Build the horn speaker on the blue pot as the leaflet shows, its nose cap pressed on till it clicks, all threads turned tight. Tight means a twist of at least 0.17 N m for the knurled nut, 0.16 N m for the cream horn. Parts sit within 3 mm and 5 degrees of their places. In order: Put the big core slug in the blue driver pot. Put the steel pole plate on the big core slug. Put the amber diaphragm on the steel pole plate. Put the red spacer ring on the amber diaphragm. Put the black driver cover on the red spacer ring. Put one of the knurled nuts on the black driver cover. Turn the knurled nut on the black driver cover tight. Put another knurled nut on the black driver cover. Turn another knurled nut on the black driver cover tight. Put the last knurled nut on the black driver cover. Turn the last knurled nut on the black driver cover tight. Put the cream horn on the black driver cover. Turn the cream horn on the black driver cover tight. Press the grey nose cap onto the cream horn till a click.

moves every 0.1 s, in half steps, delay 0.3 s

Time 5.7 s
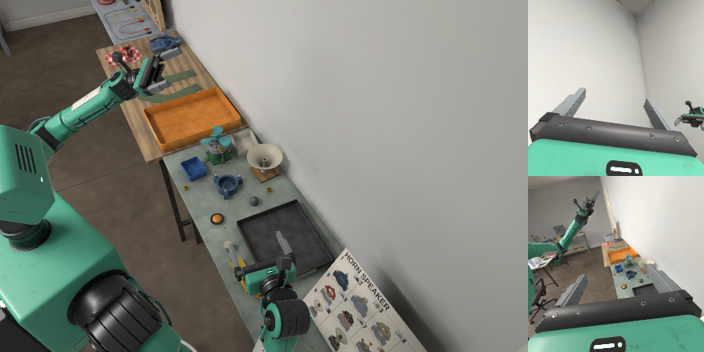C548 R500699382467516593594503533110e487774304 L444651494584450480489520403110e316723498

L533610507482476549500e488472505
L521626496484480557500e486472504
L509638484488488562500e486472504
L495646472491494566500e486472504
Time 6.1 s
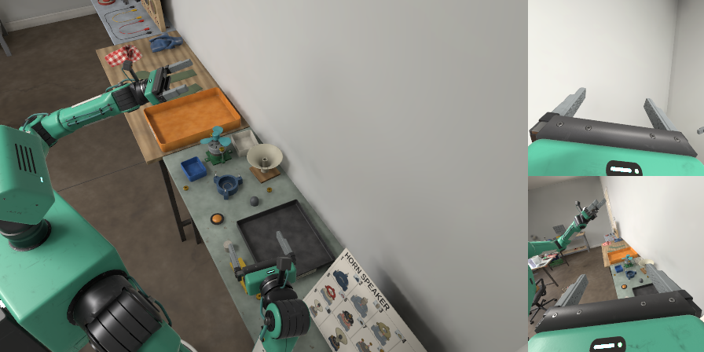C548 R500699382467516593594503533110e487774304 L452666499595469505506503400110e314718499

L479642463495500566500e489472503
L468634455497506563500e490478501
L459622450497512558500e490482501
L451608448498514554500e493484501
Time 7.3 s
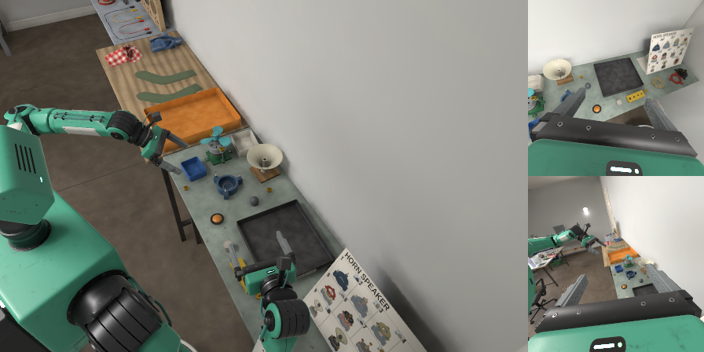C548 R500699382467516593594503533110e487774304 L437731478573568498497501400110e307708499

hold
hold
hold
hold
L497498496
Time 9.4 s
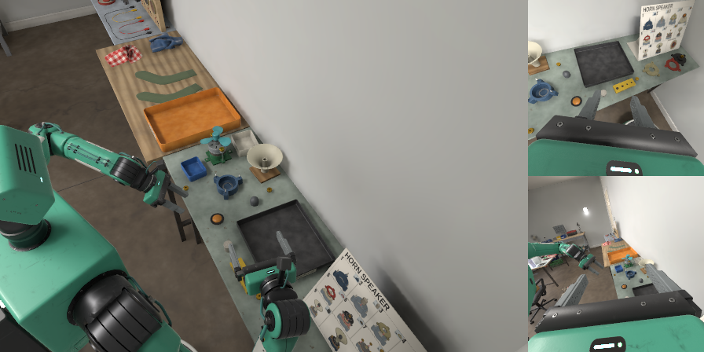C548 R500699382467516593594503533110e487774304 L440757452572569497495501400056e319727497

hold
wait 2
B503503498
B509510493
B517517488
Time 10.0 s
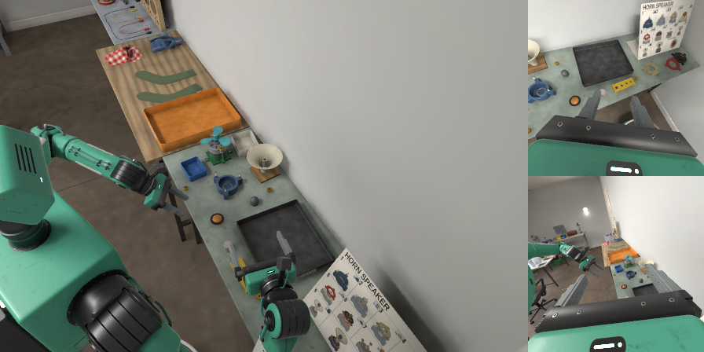C548 R500699382467516593594503533110e487774304 L440758451572570497495501400056e319727497

B523524484
B529530480
L496500503 B535536476
B540540472
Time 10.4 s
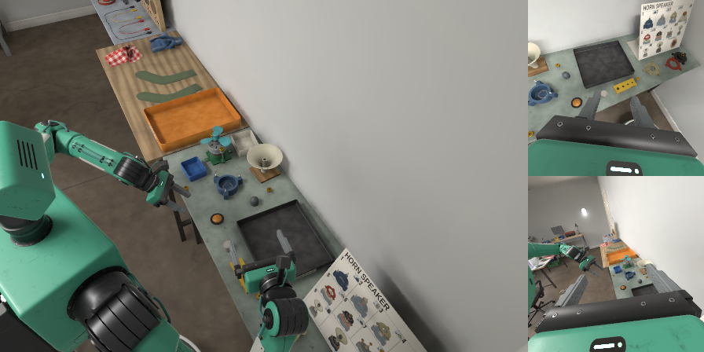C548 R500699386470516594595503530110e485774309 L442758457572570495492501400056e322727507

B544544469
B547547467
B550549465
B551551464
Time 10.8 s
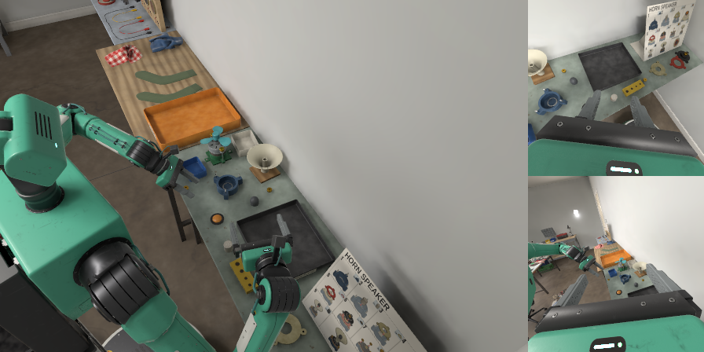C548 R501699399477516596597503522110e480774324 L448758475571570489484501401056e333727534

B552552464
B551551465
B549548466
B546546468
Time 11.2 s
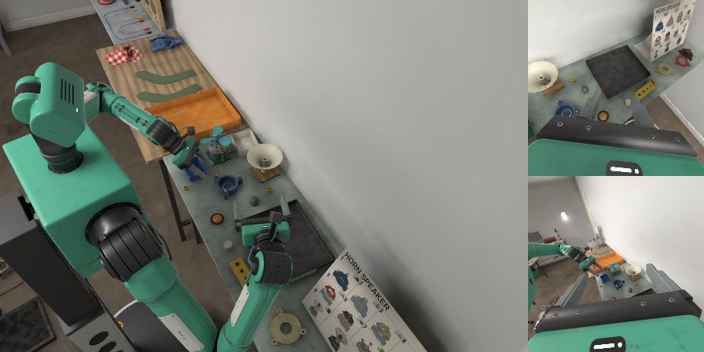C548 R503699417487516598599503512110e474774343 L459758497569570482474501403056e350727567

B543543470
B539539473
B532533477
B527528481
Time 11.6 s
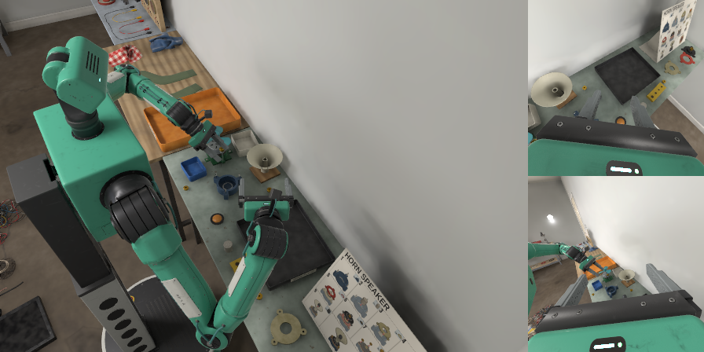C548 R507699432497516599600503503110e471774362 L470758517567570475465501406056e368727597

B521521485
B515515489
B507508494
hold
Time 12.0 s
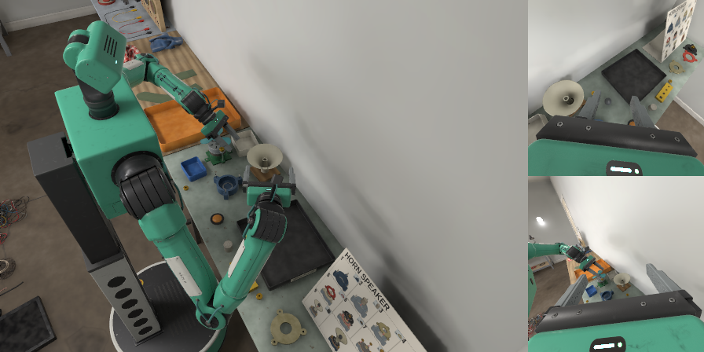C548 R509699442502516599600503497110e470774373 L478758528566569471459500409056e381727613

hold
hold
hold
hold
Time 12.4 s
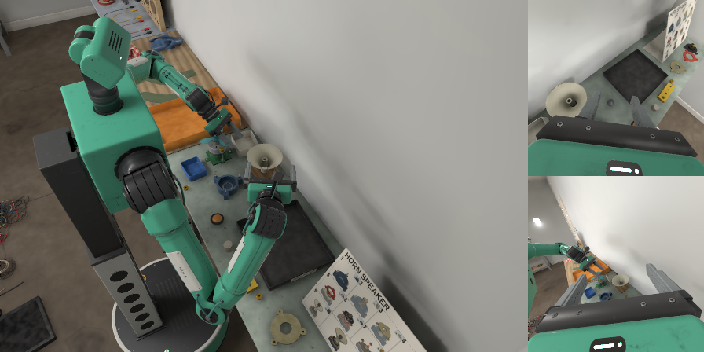C548 R510699443503516599600503496110e470774375 L479758529566569471458501409056e383727616

hold
hold
hold
hold
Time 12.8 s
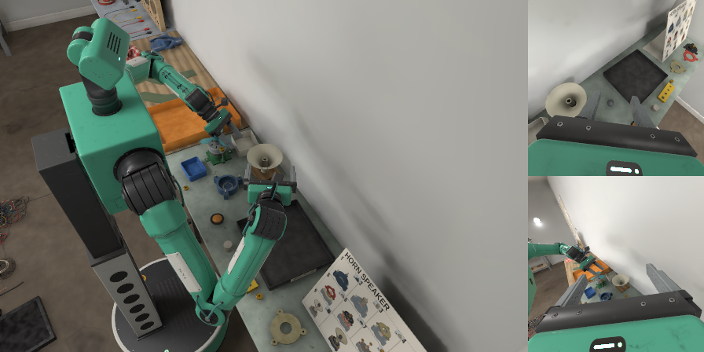C548 R510699443503516599600503496110e470774375 L480758529566570471459501409056e383727616

hold
L494514481
L489532458
L483550435
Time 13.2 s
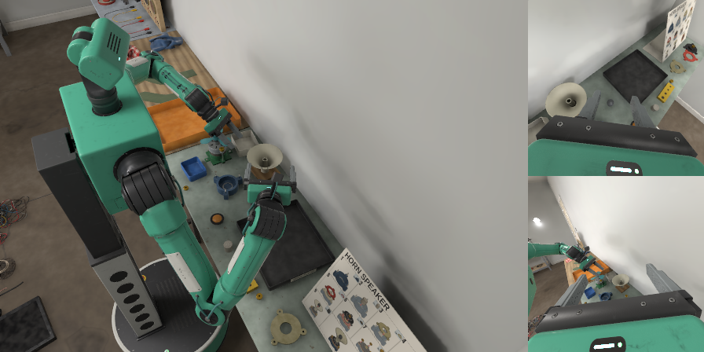C548 R510699443503516599600503496110e470774375 L479758529566570471459501409056e383727616

L478562422
L477570416
L477576416
L477578416498498500500
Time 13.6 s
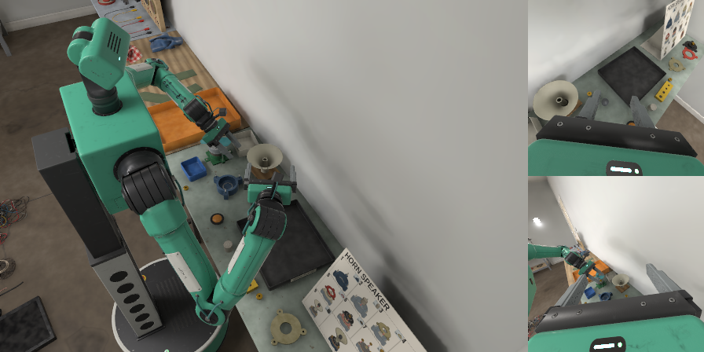C548 R510699443503516599600503496110e470774375 L477767518565570471458501409056e388738610

L479578418
L476580420e499578429
L478580422e495572431
L478582422e493566428
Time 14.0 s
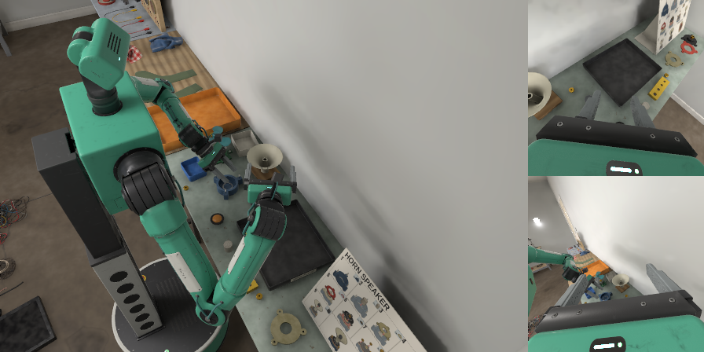C548 R510699442503516599600503496110e470774375 L473784500566569471459500409056e392755597

L478582422e492558428
L480582425
L480582427
L481582431
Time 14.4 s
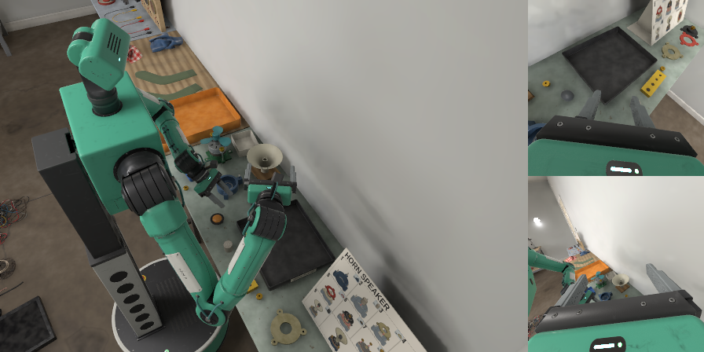C548 R510699442503516599600503496110e470774374 L469801484566570471459500409056e390770582

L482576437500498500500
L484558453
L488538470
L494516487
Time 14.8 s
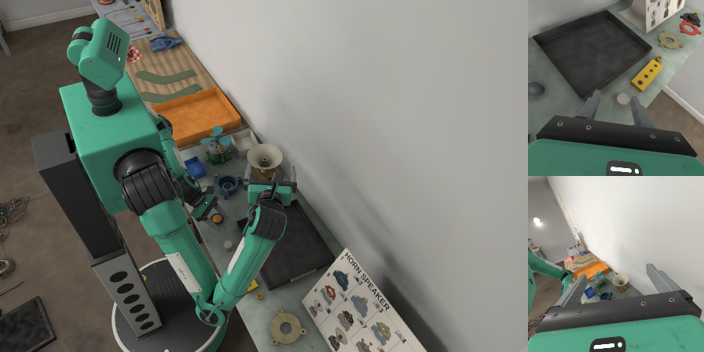C548 R510699442503516599600503496110e470774375 L465818469566570471459501409056e388779568

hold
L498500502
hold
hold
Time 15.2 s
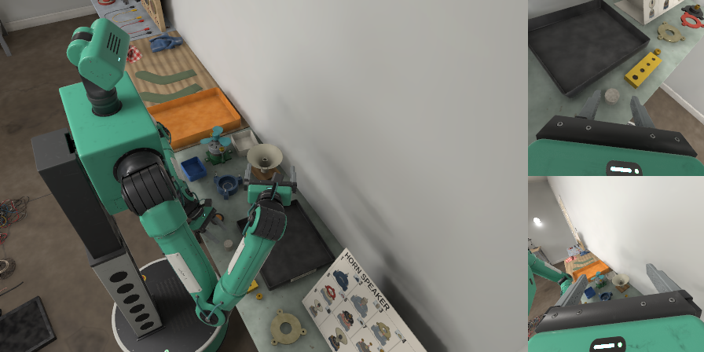C548 R510699442503516599600503496110e470774375 L464823465566570471460500408056e387781564

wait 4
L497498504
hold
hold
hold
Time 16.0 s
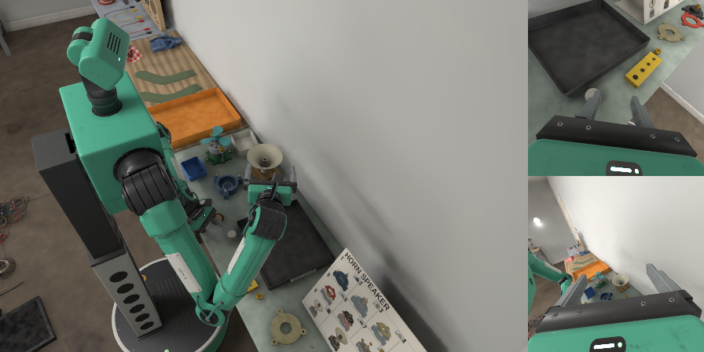C548 R510699442503516599600503496110e470774375 L464824465566570471460500408056e387781564

L499500504500492500500
L503500510500484500500
L504500515500472500500
L508500519500462500500
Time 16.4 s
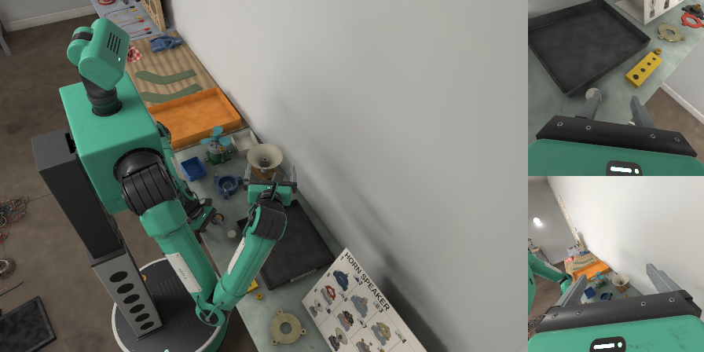C548 R510699442503516599600503496110e470774375 L464824466566570473461500408056e387781564

L505502521500452500500
L507500523500446498500
L505500523500448498500
L505500523500454500500
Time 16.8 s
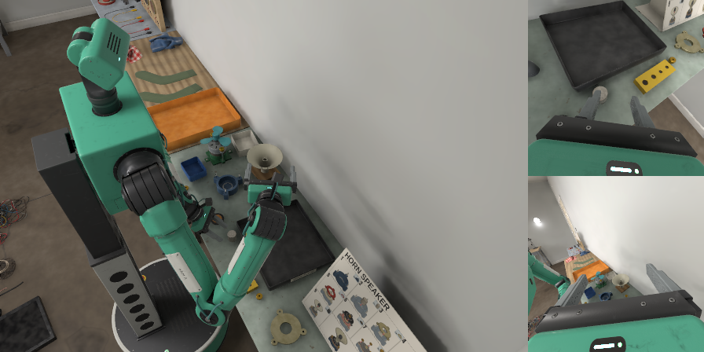C548 R510699442503516599600503496110e470774375 L466824470571570494491500400056e381785555

L503502521500466500500
L504502517500476498500
L500502512
L499498506500496500500
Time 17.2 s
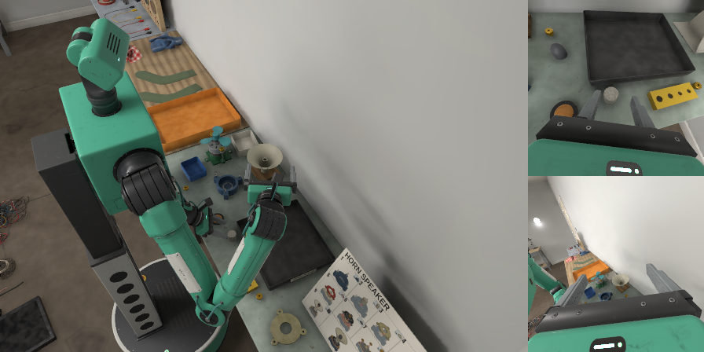C548 R510699442503516599600503496110e470774375 L467825473570570513518500402056e377789543

hold
hold
hold
hold
